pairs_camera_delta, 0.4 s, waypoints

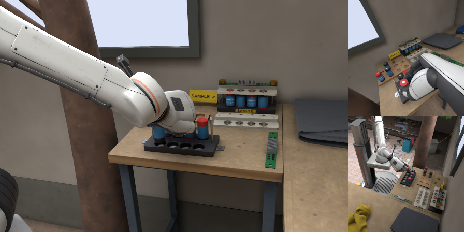R -42 11 858, -34 35 87, 87 -23 43, 13, tips 21 42 176, 22 88 178, 9 64 89, -14 61 79, -31 59 72. Base. Camera 438, -7 -92 -39

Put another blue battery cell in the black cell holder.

position x=+1 y=+9 z=+4 rotation rx=+0.5 ry=-0.4 rz=-0.4 grip=-13 thumb thumb_x=+2 thumb_y=+20 thumb_z=-6 index index_x=+3 index_y=-17 index_z=-6 middle middle_x=+0 middle_y=-1 middle_z=+1 ring ring_x=+0 ring_y=+0 ring_z=+0 little little_x=+1 little_y=+0 little_z=+0 | base forward=+0 left=+0 turn_left=+0.0
